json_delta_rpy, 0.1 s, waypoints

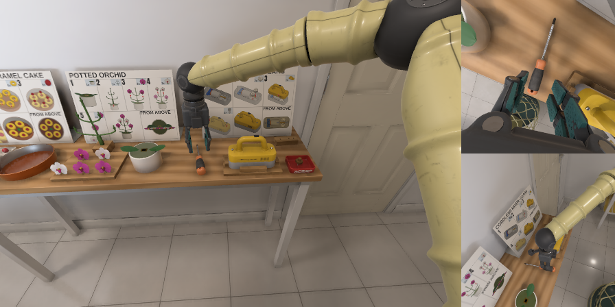R 694 216 108, 0 2 -100, 37 -93 -1, 47. Camera 136 13 517, 78 12 -61, 16 -99 0

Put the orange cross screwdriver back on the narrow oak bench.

{"arm": {"position": {"x": 0.2, "y": 0.1, "z": 38.8}, "rotation": {"roll": -0.2, "pitch": 0.2, "yaw": -0.5}}}
